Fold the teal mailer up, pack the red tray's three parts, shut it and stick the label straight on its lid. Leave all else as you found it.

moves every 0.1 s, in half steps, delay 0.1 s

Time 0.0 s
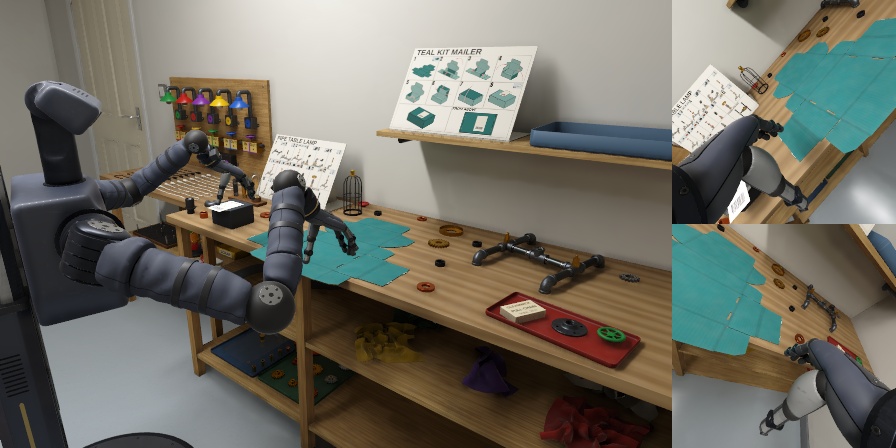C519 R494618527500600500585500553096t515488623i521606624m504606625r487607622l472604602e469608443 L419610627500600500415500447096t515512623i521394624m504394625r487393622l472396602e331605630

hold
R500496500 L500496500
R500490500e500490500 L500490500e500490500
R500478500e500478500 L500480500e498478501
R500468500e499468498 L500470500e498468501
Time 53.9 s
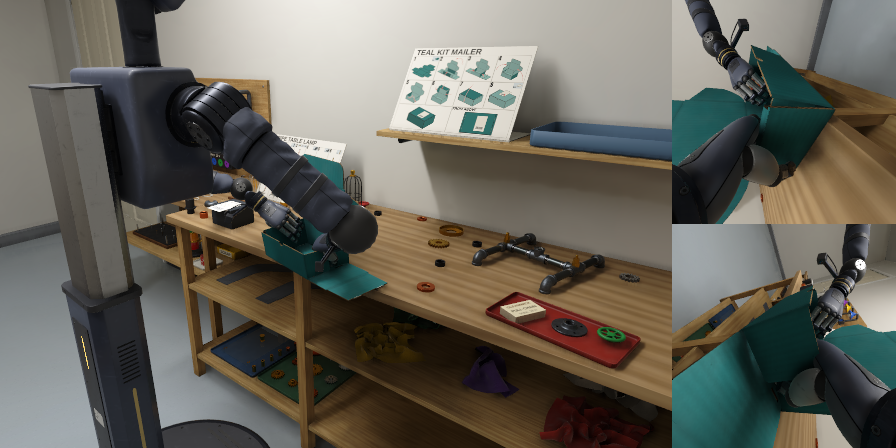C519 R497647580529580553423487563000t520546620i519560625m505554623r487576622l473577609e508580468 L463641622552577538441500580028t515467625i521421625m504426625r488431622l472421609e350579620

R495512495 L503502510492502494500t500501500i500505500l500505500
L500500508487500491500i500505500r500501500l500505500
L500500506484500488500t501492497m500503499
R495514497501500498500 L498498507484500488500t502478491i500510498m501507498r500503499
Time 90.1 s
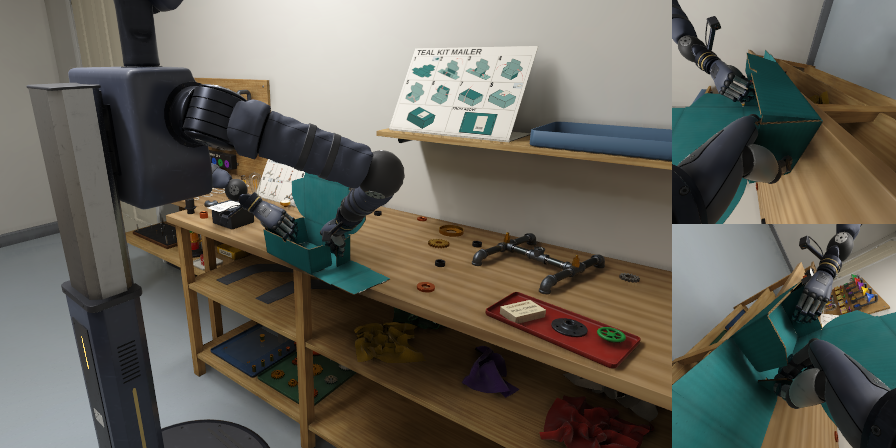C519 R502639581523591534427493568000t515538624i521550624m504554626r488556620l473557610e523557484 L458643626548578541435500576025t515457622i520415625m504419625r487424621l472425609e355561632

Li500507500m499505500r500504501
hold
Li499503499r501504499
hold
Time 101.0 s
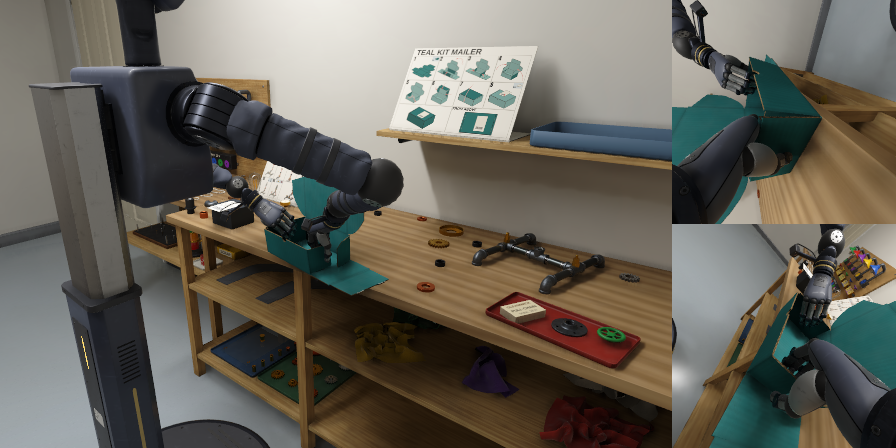C519 R490638574511598516439494579030t515524624i521569625m504569625r487570621l472572609e521560479 L458642627551578537441500581004t516451623i521432625m504432624r488433622l472432609e352564630

hold
R500500500
hold
Rt500501500i500499500m500498500r500499500l500498500
Rt500505500i500495500m500495500r500495500l500495500
hold
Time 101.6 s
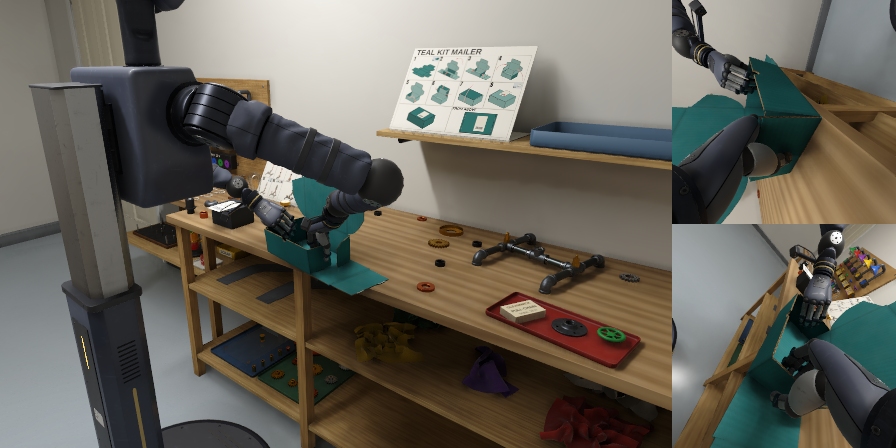C519 R489638574511598516439494579029t515525624i521569625m504568625r487569621l472571609e521560479 L458642627551578537441500581004t516451623i521432625m504432624r488433622l472432609e352564630

Rt500504500i500495500m500495500r500495500l500495500
Rt500504500i500495500m500495500r500495500l500494500 Lt497468480l501500500
Rt500504500i500495500m500495500r500495500l500494500
Ri500495500m500495500r500495500l500494500
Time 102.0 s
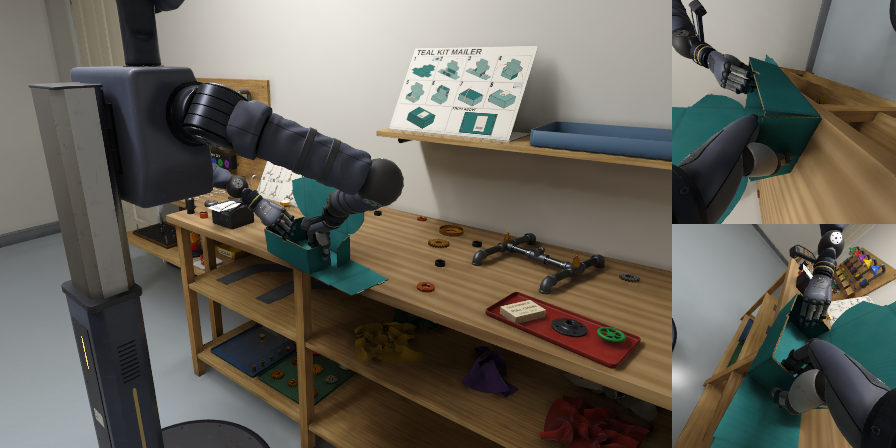C519 R489638574511598516439494579018t515529624i521563625m504562625r487563622l472565610e521560479 L458642627551578537441500581004t516451623i521432625m504432624r488433622l472432609e352564630

Rt500504500i500495500m500495500r500495500l500494500
Rt500504500i500495500m500495500r500495500l500494500
Rt500504500i500495500m500495500r500495500l500494500
Rt500504500i500494500m500495500r500495500
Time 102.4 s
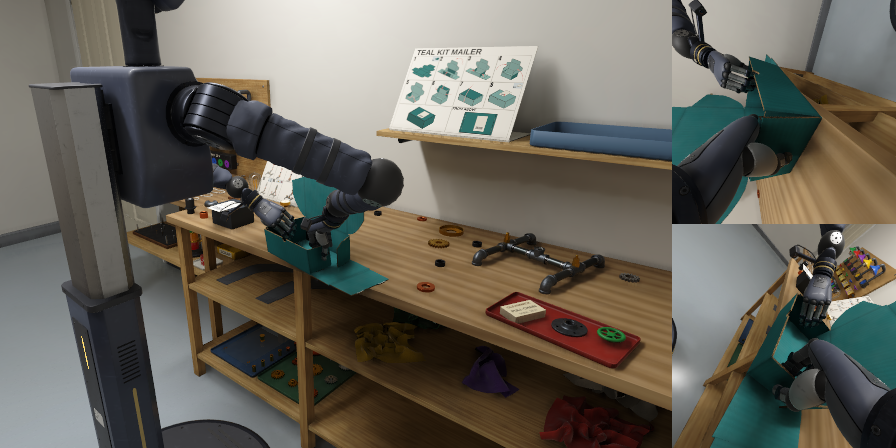C519 R489638574511598516439494579006t515535624i521556626m504555625r487556622l472556610e521560479 L458642627551578537441500581004t516451623i521432625m504432624r488433622l473432609e352564630

Rt500504500m500496500r500496500
Rt500505500r500497500
Rt500510496i500494497m500498498r500494500l500496500
Rt502523490i499487494m500494496
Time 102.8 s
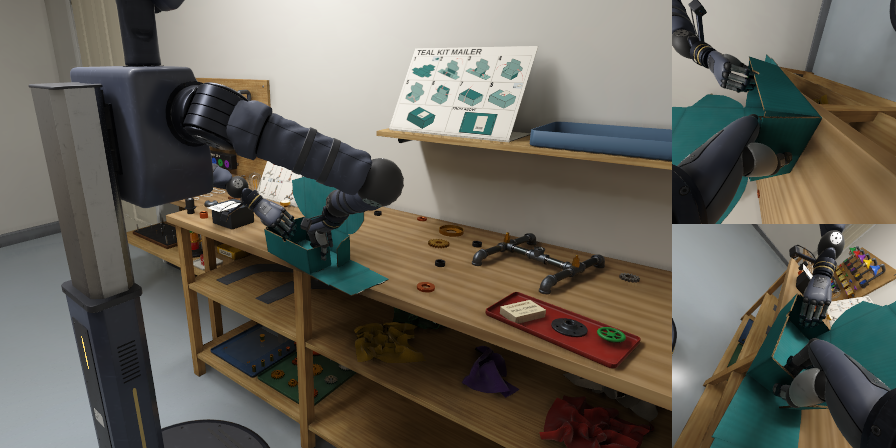C519 R489638574511598516439494579000t515537625i521553626m504552626r487551622l472553610e521560479 L458642627551578537441500581004t516451623i521432625m504432624r488433622l473432609e352564630

Rt504534481i498480490m500491494
Rt504534481i498480490r502494497
Rt504534482i498479490m501491495r502493496
R501500502499500502500
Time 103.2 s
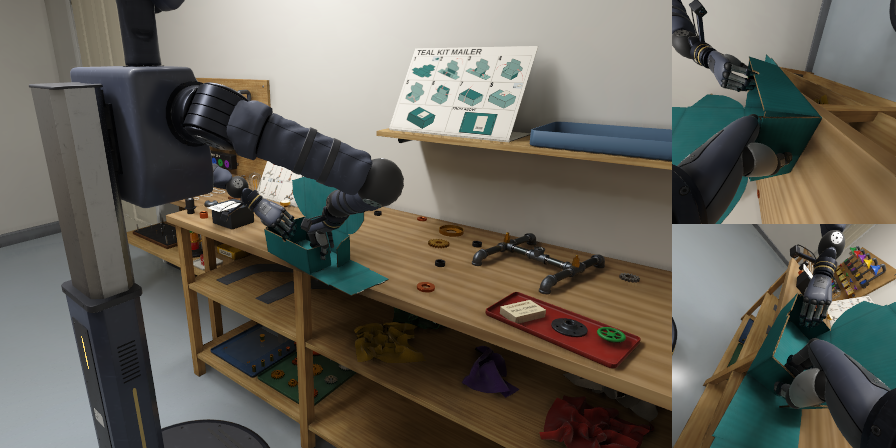C519 R489638574511598516439494579000t516540624i521552625m503551624r487549623l472549610e521560479 L458642627551578537441500581004t516451623i521432625m504432624r488433622l473432609e352564630

R501500504497500505500r501494497
R504502505495500505500
R505504505494500508500e504492515
R506506507492500508500
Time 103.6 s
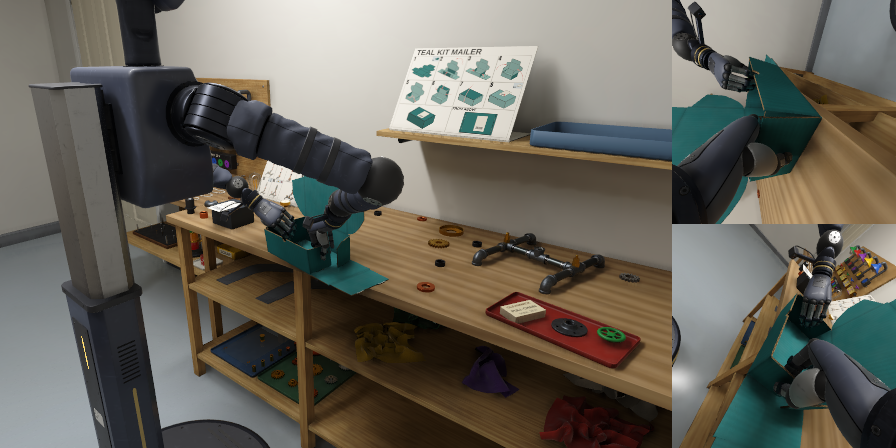C519 R489638574507599513439494579000t516539624i520551625m504550624r487548622l472549610e521560480 L458642627551578537441500581004t516451623i521432625m504432624r488433622l473432609e352564630

R508508506492502508500
R510510506493502510500
R510512506491500511500
R508514506492500508500m500493497
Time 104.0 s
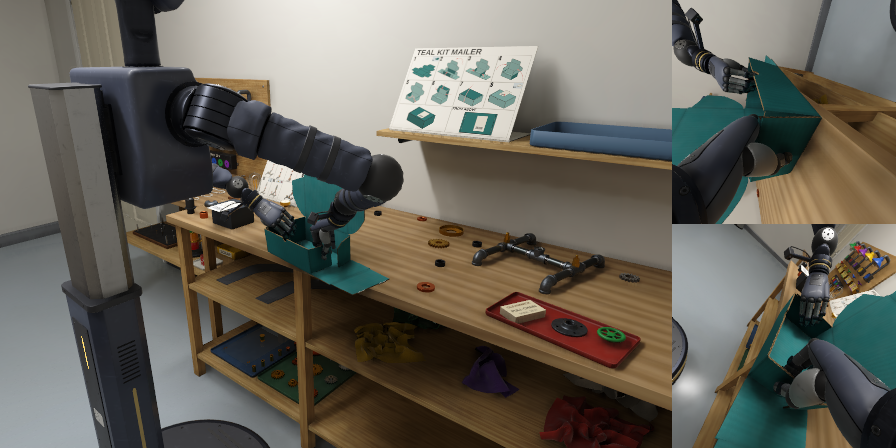C519 R490638574501600508440494579000t516539624i520551625m504550624r487548622l472549610e522559483 L458642627550578537440500580004t516451623i521432625m504432624r488433622l473432609e353564630

R507514504493502506500
R507514502
hold
hold
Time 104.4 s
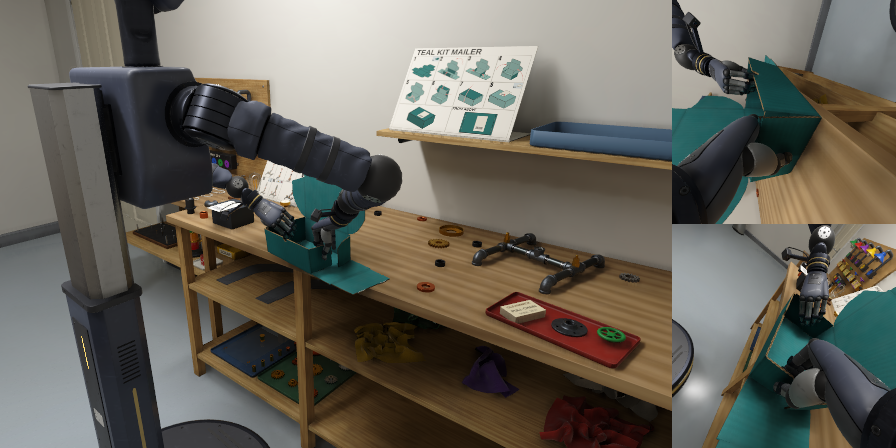C519 R490638575497600505440494580000t516539624i520551625m503550624r487548622l472549610e522559484 L458642627550578537440500580004t516451623i521432625m504432624r488433622l473432609e353564631

R507516502
R507518502
R507520502t504535481m502492496r501495498
R507524502
R507526502
R507528502
R508530500
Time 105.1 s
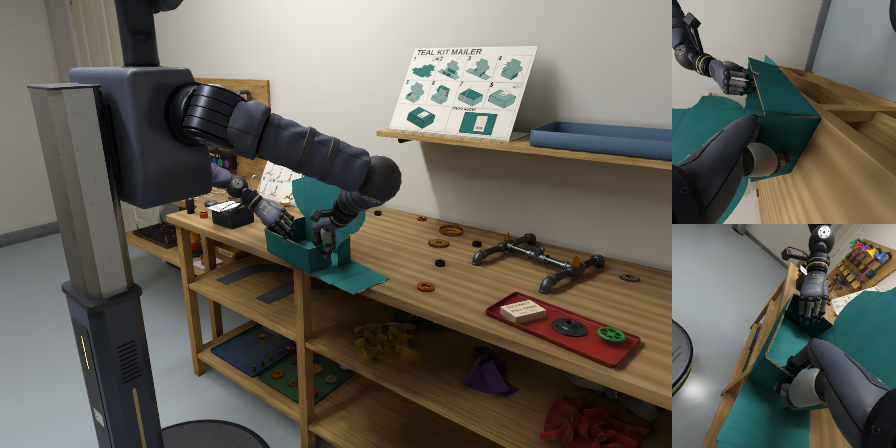C519 R490638575497600505440494579000t516539624i520551625m505550624r487549622l472549610e521560485 L458642627550578537440500580004t516451623i521432625m504432624r488433622l473432609e353564631

R508530500
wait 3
Lt495472483i500512497m500506499l499501500
Lt494475485i501510497m500505499
Lt494477487i501509498r500504499
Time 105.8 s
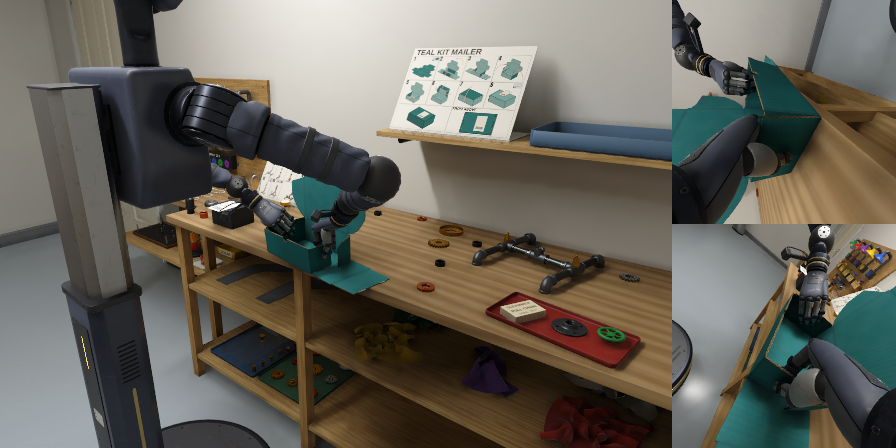C519 R490639575497600506440494579000t516539624i520551625m505550624r487549622l472549610e521560485 L457642627550578537440500580004t516451623i521432625m504432624r488433622l473432609e353564631

Lt494478488i500508498m500504498l500499500
Lt494479488i500507498
Lt494480489
Lt494481490m500504499
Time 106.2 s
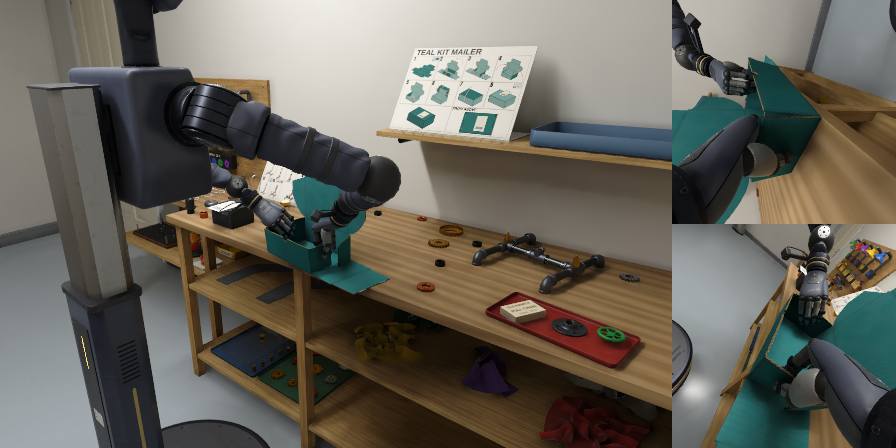C519 R490639575497600506440494579000t516539624i520551625m505550624r487549622l472549610e521560485 L457642627550578537440500580005t515451623i522431625m504432625r487433622l472432609e353564631

Li500507498
Li500494500m500494500r500494500l500492500
Li500492501m500495499r501494500
Li499491501m501496499l500492500
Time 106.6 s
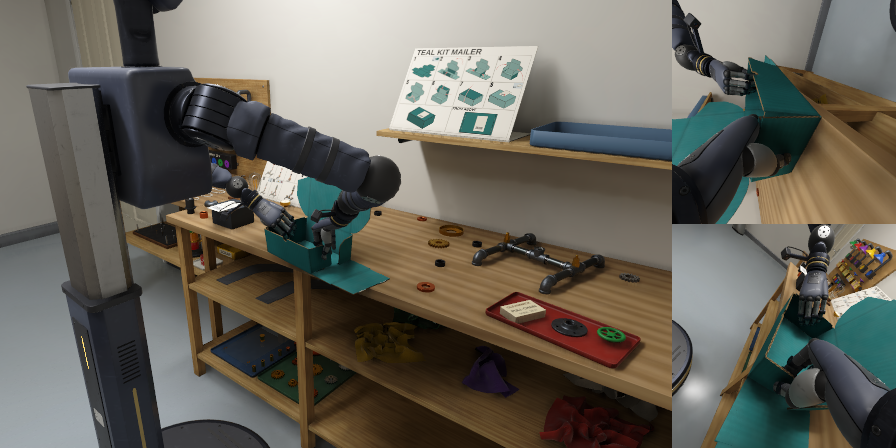C519 R490639575498600505440494579000t516539624i520551625m505550624r487549622l472549610e521560485 L457642627550578538440500580007t513451623i522428625m504429625r487430622l472428609e353564631

R502520501 Li499491500m501496498r501495499
Lt497484491i500493500m501495499r501495499
Li501494499m500494499r500494499
Lm500492501r499499500
